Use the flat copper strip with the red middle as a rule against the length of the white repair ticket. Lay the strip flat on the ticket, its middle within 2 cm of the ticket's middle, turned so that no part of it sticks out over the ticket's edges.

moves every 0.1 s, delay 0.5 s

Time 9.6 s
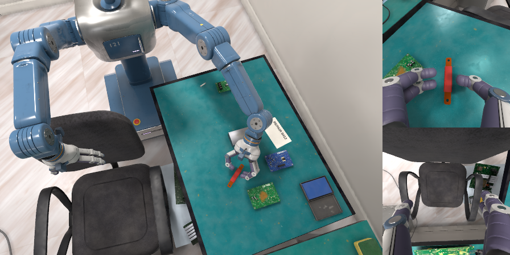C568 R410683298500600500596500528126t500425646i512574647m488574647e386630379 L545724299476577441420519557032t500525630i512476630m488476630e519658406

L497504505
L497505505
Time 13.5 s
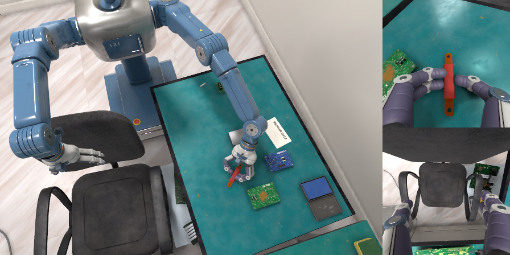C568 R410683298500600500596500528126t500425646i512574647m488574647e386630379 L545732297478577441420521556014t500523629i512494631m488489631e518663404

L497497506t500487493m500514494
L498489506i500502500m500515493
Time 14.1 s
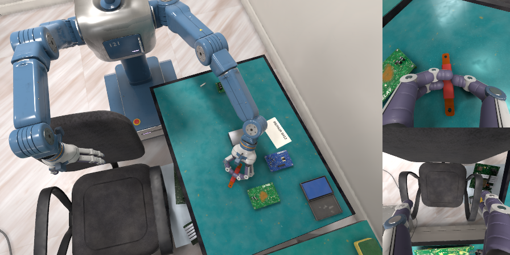C568 R410683298500600500596500528126t500425646i512574647m488574647e386630379 L544732298478578441420521557003t500516630i512503625m488488632e518663404

L533478537500484500500t500494496i500498502m500511495
L538490540500484500500t500492495i500500501m500512494
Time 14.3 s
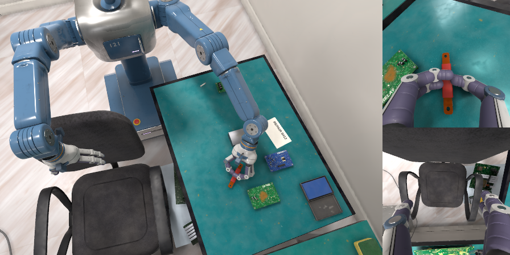C568 R410683297500600500596500528126t500425646i512574647m488574647e386630379 L545729298479578441419521555003t500515630i512503625m488488632e518660404

L539497541500484500500t500491494i500501500m500513493
L539499541501484500500t500489493i500502498m500514492
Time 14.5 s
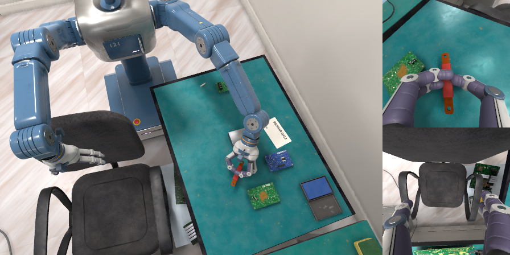C568 R410683298500600500596500528126t500425646i512574647m488574647e386630379 L547720301485577438415521548003t500516630i512502627m488489632e519650409

L539499542501484500500t500488493i500503498m500515492
L540499544501484499500t500487492i500503498m500516491
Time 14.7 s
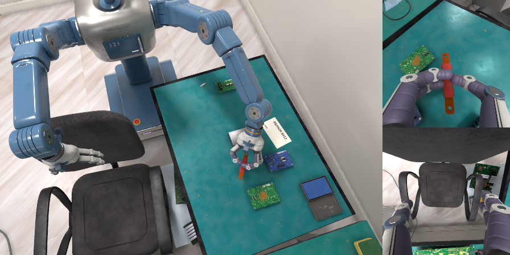C568 R410683298500600500596500528126t500425646i512574647m488574647e386630379 L555715308492577437410521537004t500516631i512502627m488489632e522642416

L539502544501484499500t500486491i500503498
L538507544501483500500t500485491i500503499m500518490
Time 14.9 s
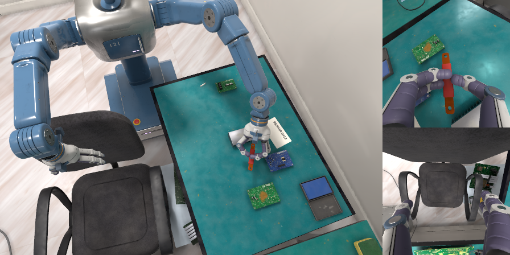C568 R410683298500600500596500528126t500425646i512574647m488574647e386630379 L563714316500577436406521526004t500516631i512501628m488489632e526638424

L533516538502484500500
L525527530502485500500
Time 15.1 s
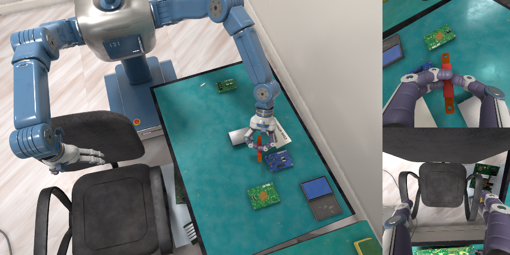C568 R410683298500600500596500528126t500425646i512574647m488574647e386630379 L572714325506577436403521515003t500516631i512503627m488489632e531636431

L514529521501489499500
L505525514501493499500
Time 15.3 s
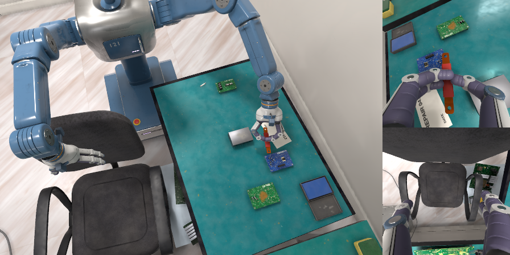C568 R410683298500600500596500528126t500425646i512574647m488574647e386630379 L580715333514577437402521504002t500516631i512504626m488489632e536636439

L500514508
L497505506t500489493i500499500m500517491
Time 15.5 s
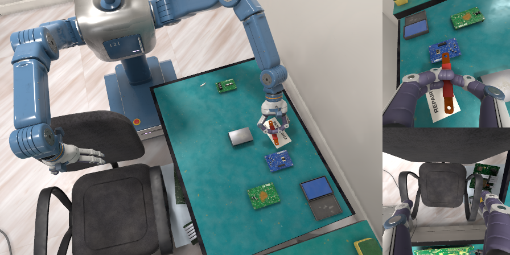C568 R410683298500600500596500528126t500425646i512574647m488574647e386630379 L588718341520577439402520493002t500515631i512505626m488488633e540638445

L496500506t500493496i500497502m500514493
hold
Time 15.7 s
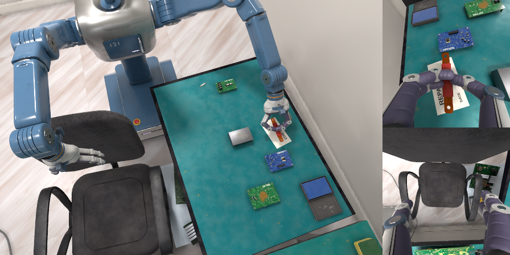C568 R410683298500600500596500528126t500425646i512574647m488574647e386630379 L592725344525577442403520485001t500515631i512505626m488488633e542641446

Lt500492495
hold
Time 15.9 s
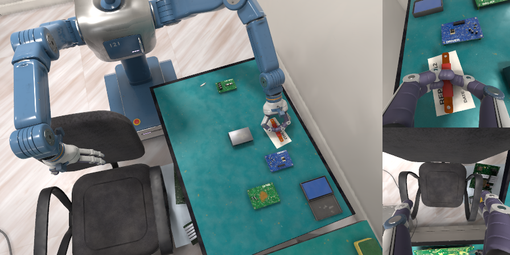C568 R410683298500600500596500528126t500425646i512574647m488574647e386630379 L592729345527577443404521483001t500515631i512505626m488488633e543643445

hold
L496497506
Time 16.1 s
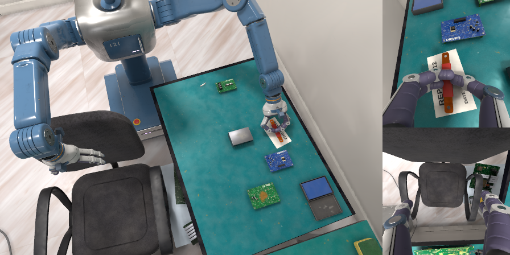C568 R410683298500600500596500528126t500425646i512574647m488574647e386630379 L592729345527577443404521483002t500516631i512504627m488489633e542643444

hold
hold
